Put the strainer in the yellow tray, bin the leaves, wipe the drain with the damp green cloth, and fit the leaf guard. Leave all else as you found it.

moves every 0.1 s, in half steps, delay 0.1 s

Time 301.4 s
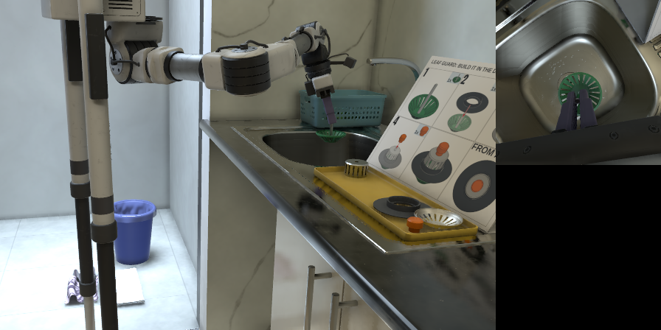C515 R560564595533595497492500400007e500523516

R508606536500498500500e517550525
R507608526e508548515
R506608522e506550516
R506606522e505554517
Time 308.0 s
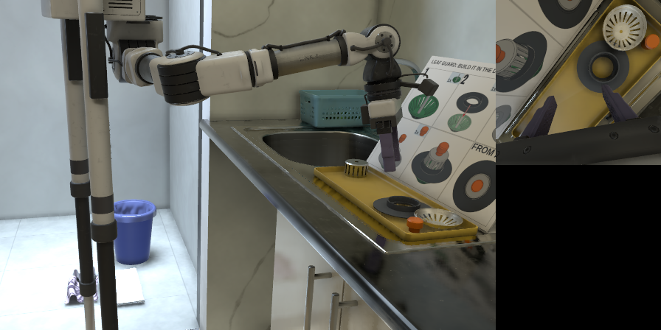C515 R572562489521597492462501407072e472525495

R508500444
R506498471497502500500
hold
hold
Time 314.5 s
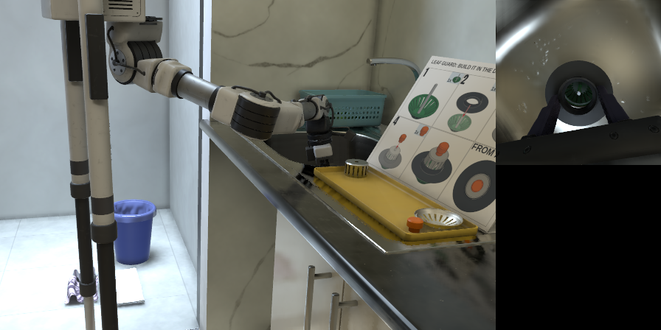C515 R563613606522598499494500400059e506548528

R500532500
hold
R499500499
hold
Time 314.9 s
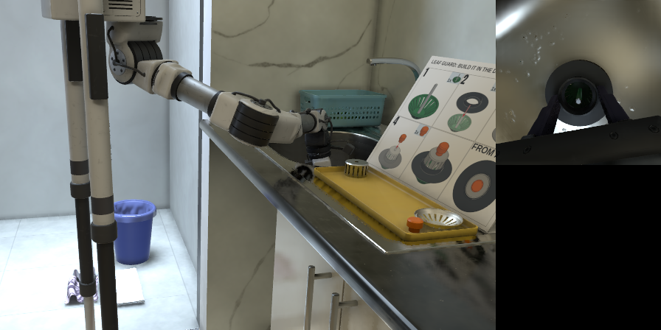C515 R563621606522597499494500400059e505552529

hold
R500506500
R499512499
R497514500
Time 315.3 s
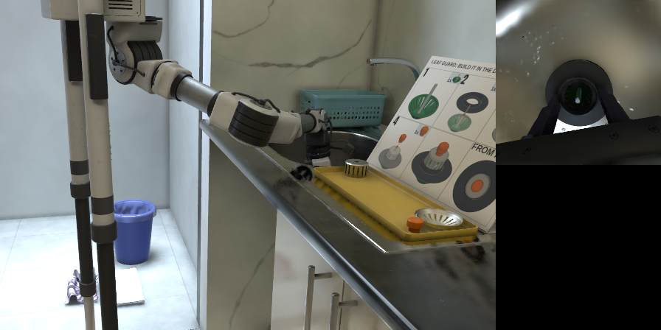C515 R563621605522597499494500400059e505552529

R499510499
R500508500
R500508500
R500508500
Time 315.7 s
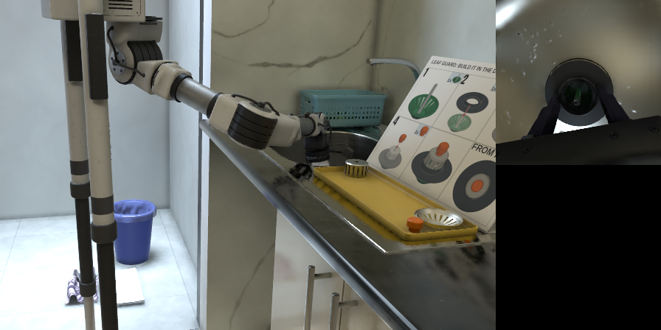C515 R563623605522597499494500400059e504553529

R500508500
hold
hold
hold
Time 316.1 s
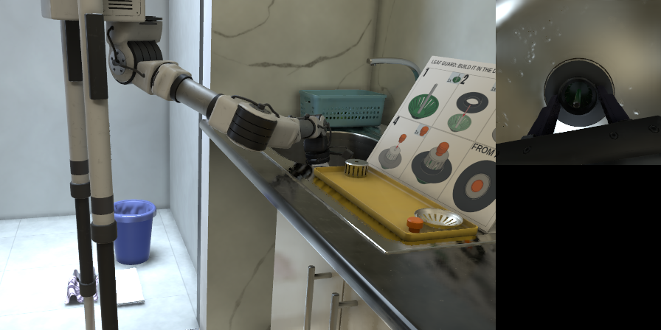C515 R563625605522597499494500400059e504554529

R500502500500500500513
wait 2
R500500500
hold
R500500500
hold
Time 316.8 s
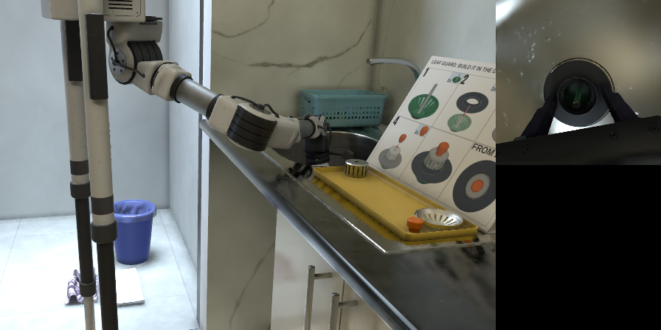C515 R563625605522597499494500400072e504554529

hold
R500476500
R500448500e506470492
R500420494e506456486
R499406490e504452483
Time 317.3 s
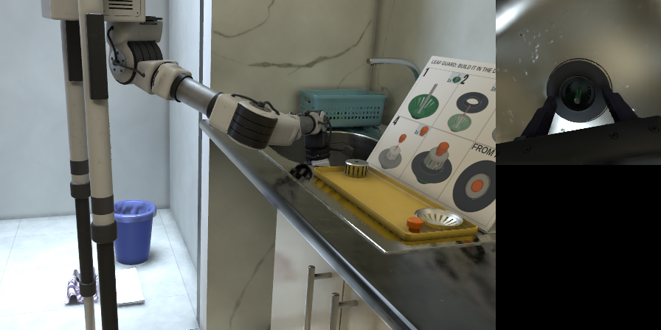C515 R563620605522597499494500400072e505552528

R495396483499500499500e498452477
R493390474500500497500e493448471
R492388467500500497500e487444465
R490388466500500497500e485440465
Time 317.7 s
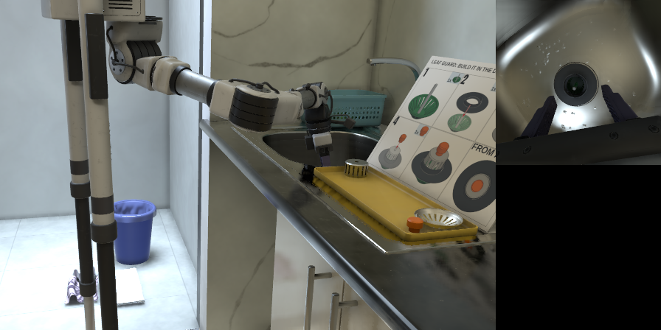C515 R562599602524597499494500400072e504541523

R491390460
R494396449499500499494
R496406433499500499500
R500420419500500497500
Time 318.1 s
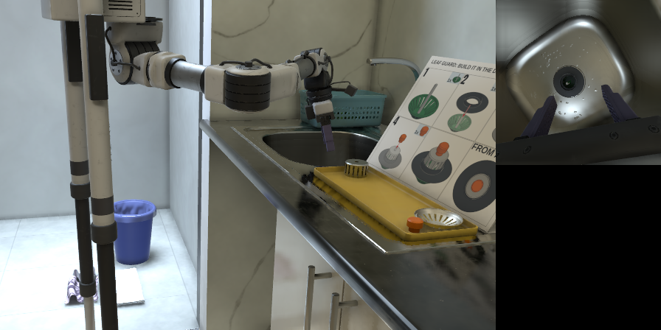C515 R560576593526597499494500400072e500530516

R503438405e446472446
R505454393e442478448
R507470386e437492449
R508482384499500499500e439502453
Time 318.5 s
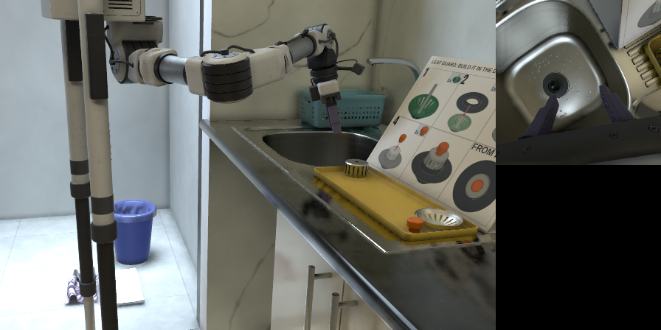C515 R560562575527596499495501400066e489525506

R510494383e440504460
R511498384e444502465
R511500384
R509500391
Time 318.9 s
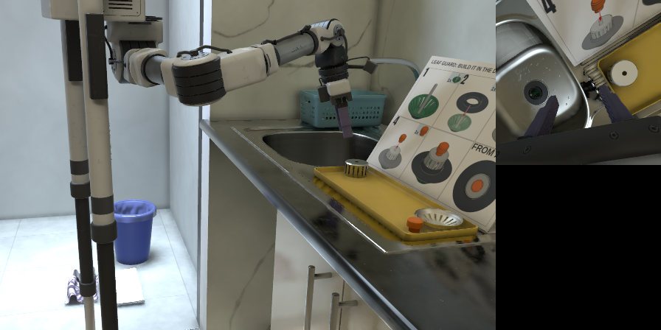C515 R562560551528596499495500400066e476525497

R508500411
R506502438499500501500
R503500468
R501500489
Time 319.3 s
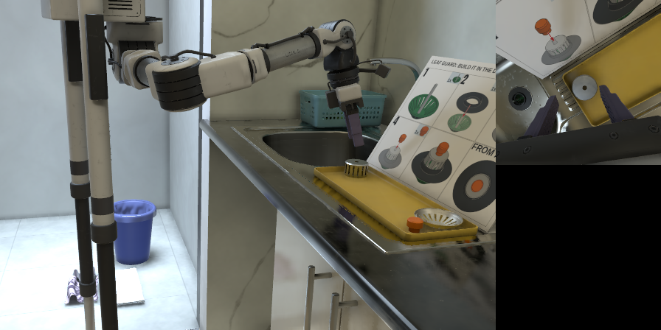C515 R563560532528596499495500400066e469527493

hold
hold
R504518502e500502500
R504536502e496510498
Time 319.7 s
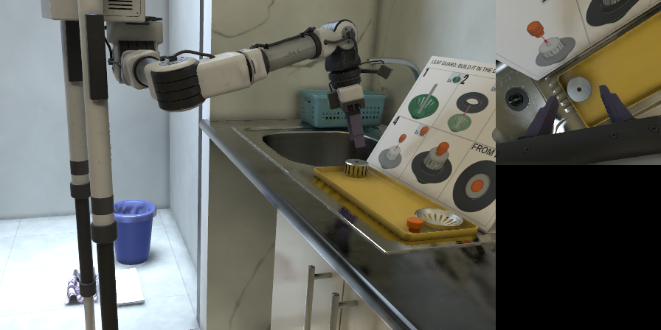C515 R563560531527596498495500400066e469527493

R504544502
R503538500
R501534501
R500530500
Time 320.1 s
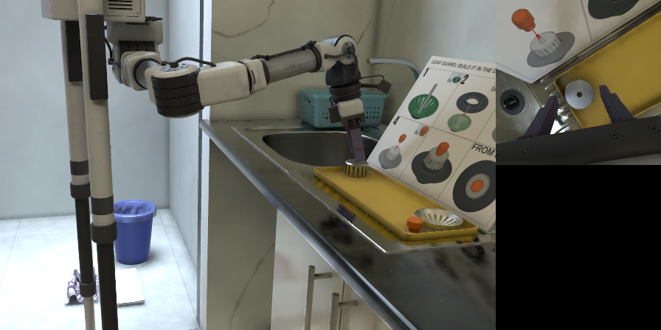C515 R564568531527596498495500400066e468530493

R500528500
R500526500
hold
hold
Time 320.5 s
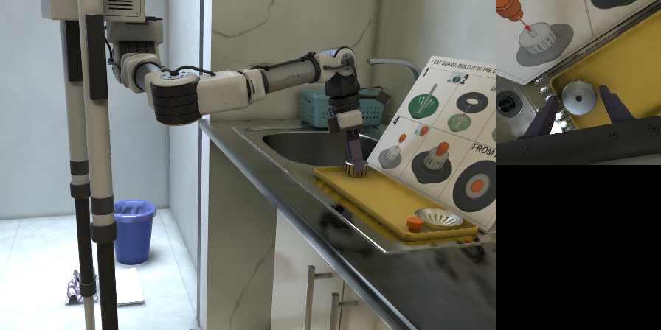C515 R564574531527596498495500400066e468534493

R500500500
R500500500500500500460
R500502500500500500460
R500500500500500500460
hold
R500500500500500500460
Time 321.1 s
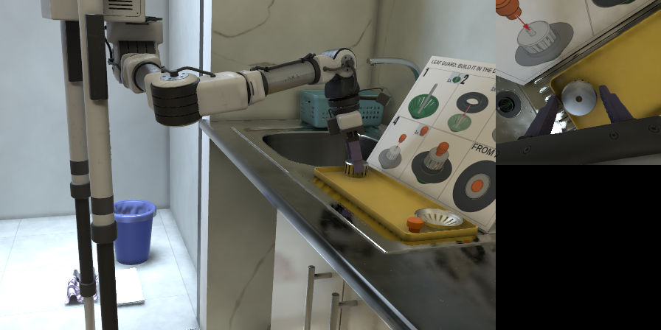C515 R564574531527596498495500400058e468534493

R500500500500500500490
R500500500500500500490
R500500500500500500490
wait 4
R500476503
R499454511
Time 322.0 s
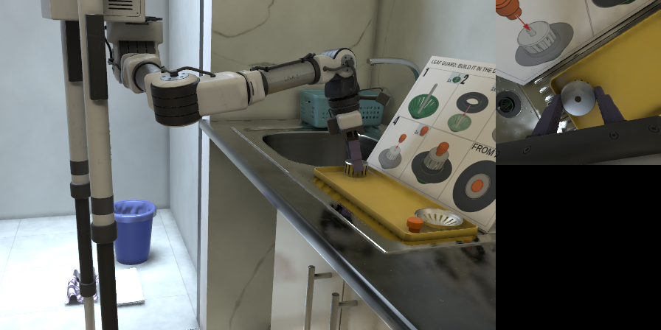C515 R564574531527596498495500400051e468534493

R498454542e520472507
R495470578e531478513
R492486602e543486520
R490494614e551488526
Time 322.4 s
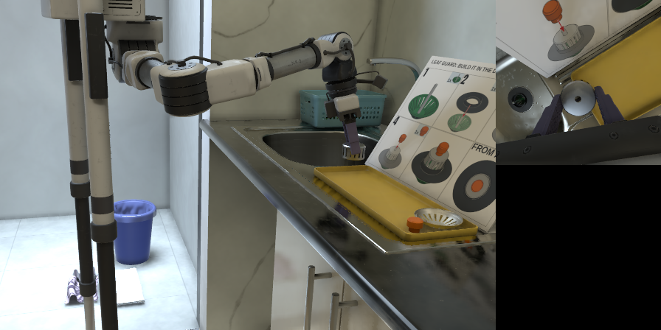C515 R563566542527596498495500400051e472530495

R490500617e557492532
R492500619e561490537
R492502619
R492506619
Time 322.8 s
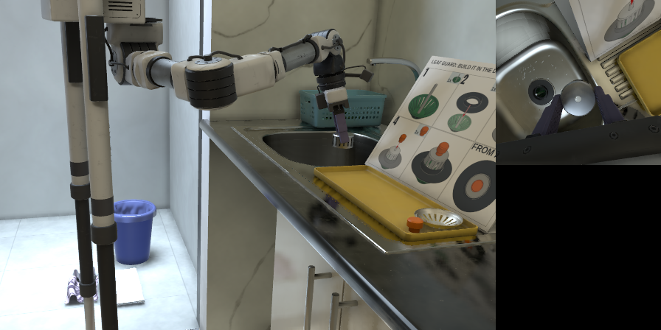C515 R562566566527596498495499400051e483528501

R495516613
R495534607e560508557
R498558596501498499500e549516550
R500576584
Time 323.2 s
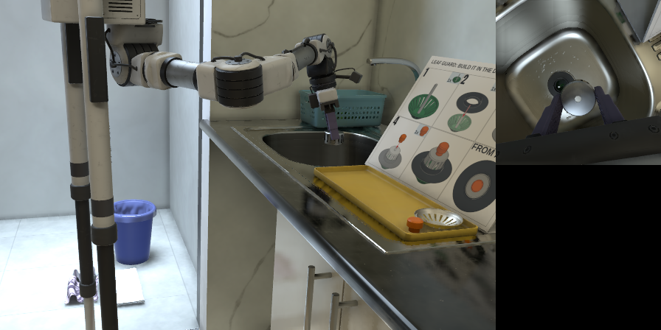C515 R561570589527596498495500400051e497528512

R504596564
R508604550
R508608536e514552530
R507602529e509544524
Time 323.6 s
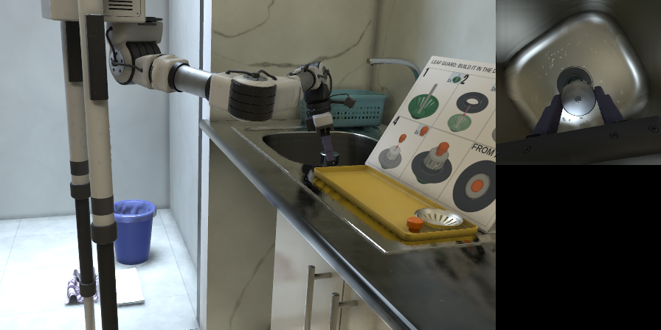C515 R562591602527596499495500400051e504537521

R506582519
R505560514
R504532507
hold
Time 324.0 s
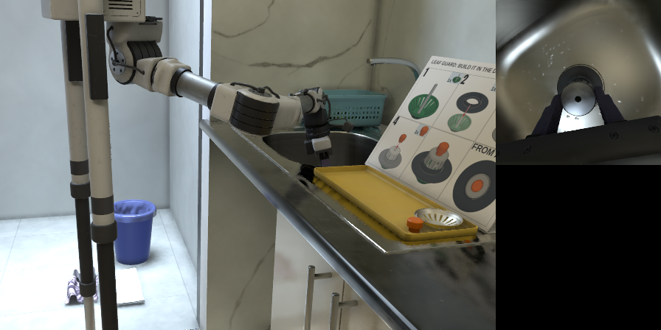C515 R563606606527596499495500400051e505545526

hold
hold
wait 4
R499516499
R499532499
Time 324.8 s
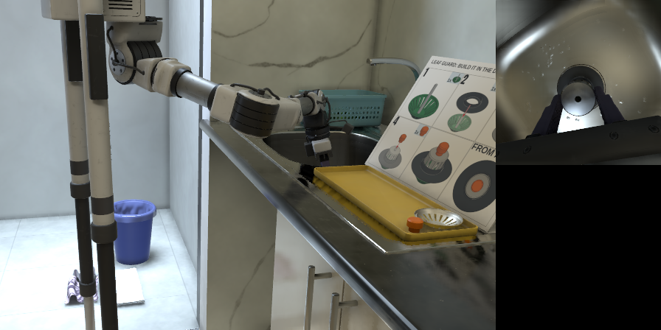C515 R564607606528596499495500400051e505546526

R499542499
R499540499e497514503
R497532500
R500518500
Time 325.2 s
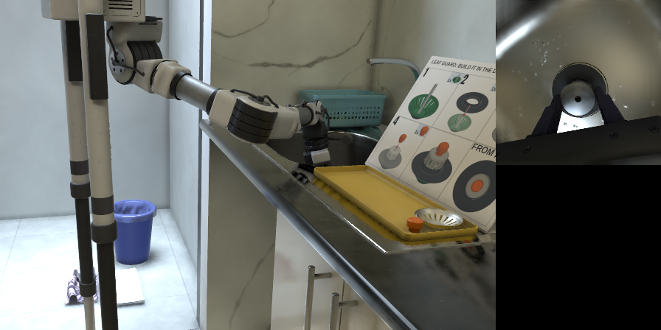C515 R563615605528596499495500400051e504550527

R500512500
R500510500
R500510500
R500508500
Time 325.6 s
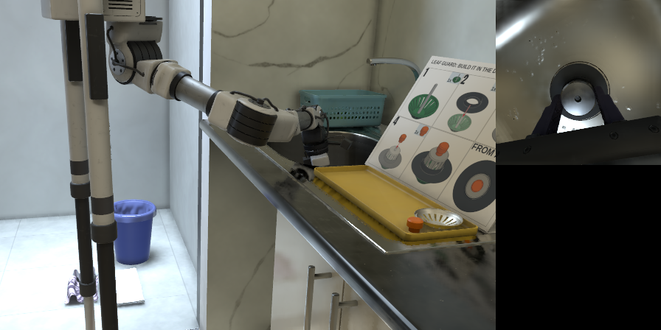C515 R563618605528596499495500400051e504551527

R500508500
R499510501
R499512501
R500510500
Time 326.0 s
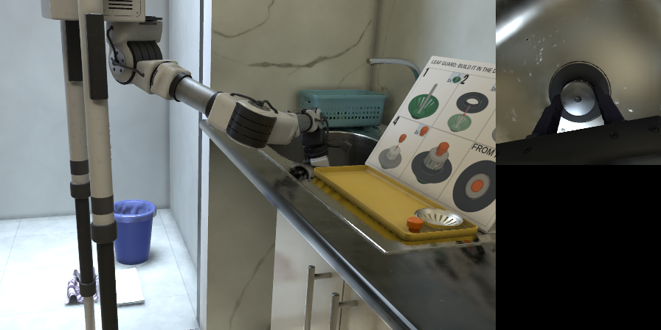C515 R563620605528596499495500400051e504552527

R500506500
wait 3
R500500500500500500515
hold
hold
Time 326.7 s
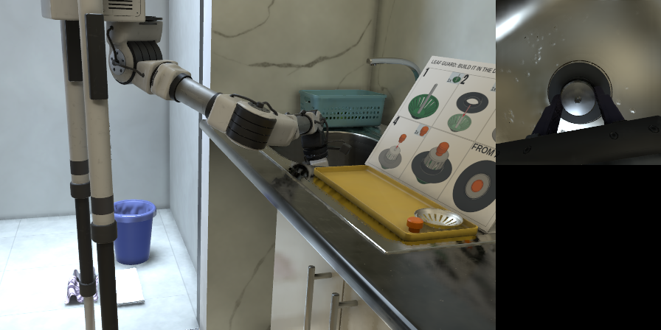C515 R563621605528596499495500400051e504553528

hold
hold
hold
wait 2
R500476500
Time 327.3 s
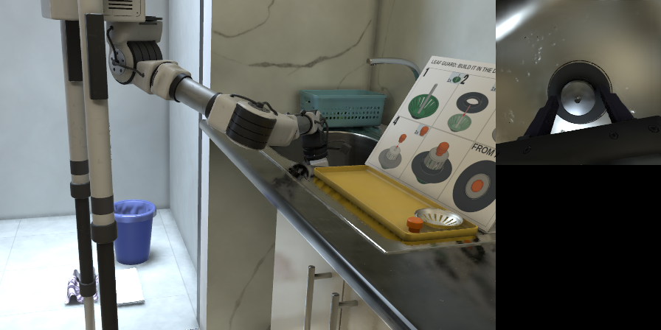C515 R563621605528596499495500400066e504553528

R501452499
R499426496e506460489
R498414491500498500500e505452485
R495400483500496500500e498448477
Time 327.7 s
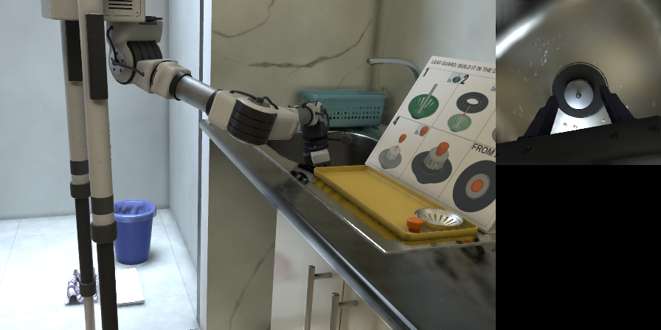C515 R563613605528596499495500400066e504549526

R493396474499492499500e490446468
R490394468500492497500e485446465
R490396466500492497500e480448464
R492398459500492500500e475450461
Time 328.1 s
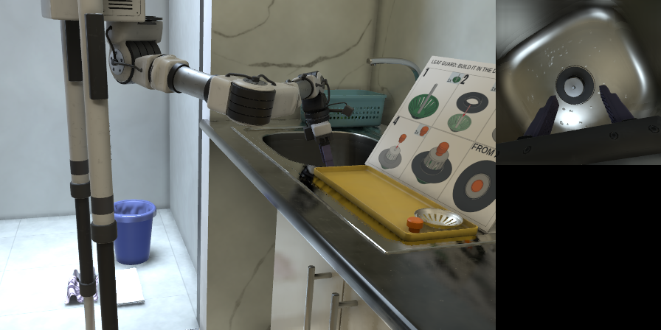C515 R561591600529596500500500400066e502538520

R492402450500490500468
R495414432499492499500
R498426418500492497500
R502444407500494500500
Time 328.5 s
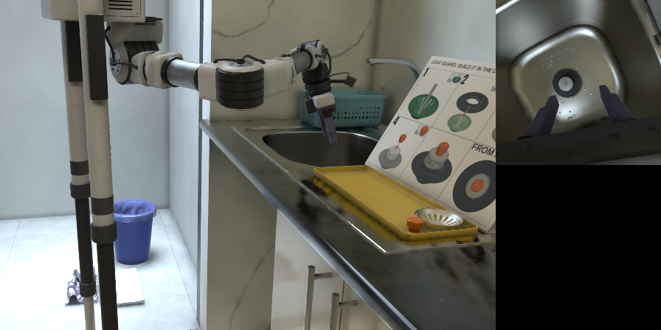C515 R560571590530595502506500400066e496529512

R505460398500494500500
R505476393
R507486388499496499500e433494453
R508494387499496499500e433496459
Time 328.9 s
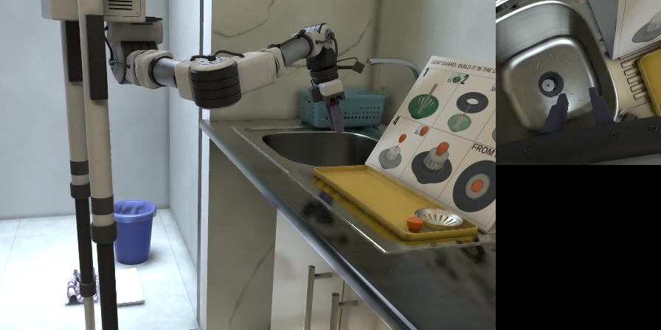C515 R560562569531595504510500401034e483528501

R510498389500496500500e441506467
R510500389e445512472
R510502389500498500500e449512476
R510502389499498499500e451510479
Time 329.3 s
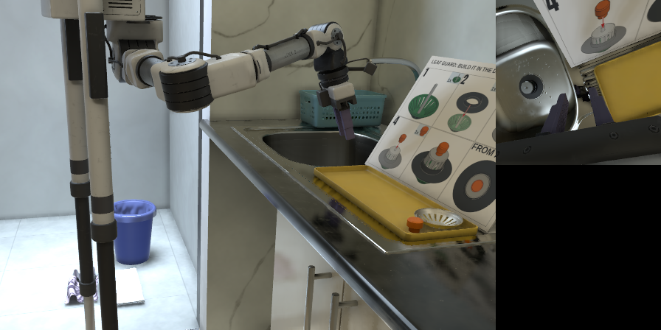C515 R562561546531595505513500401034e471528494

R510500389499496499500e458506484
R508504387e464506487
R510500386500498500500e472502490
R508500387500498500500e480504493
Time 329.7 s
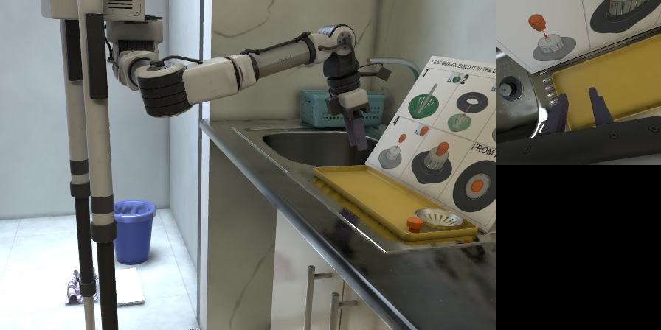C515 R563561523532595505516500401034e462530491

R508500387499498499500e485502495
R510500389499496499500e489496497
R511502387e500496500
R511500387499498499500e507494502
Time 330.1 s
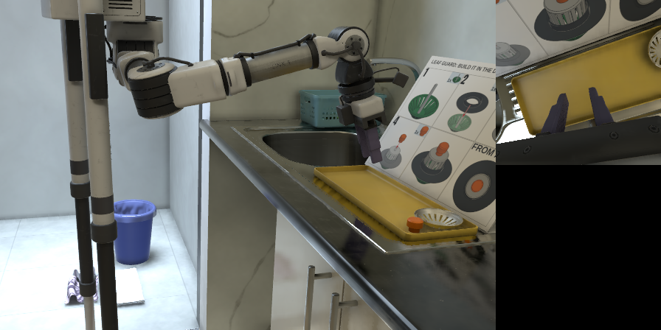C515 R565561500532594506518500402034e459530490

R510500389499498499500e514490503
R508500387499498499500e520490507
R510500389499496499500e534486510
R509502391e540484515
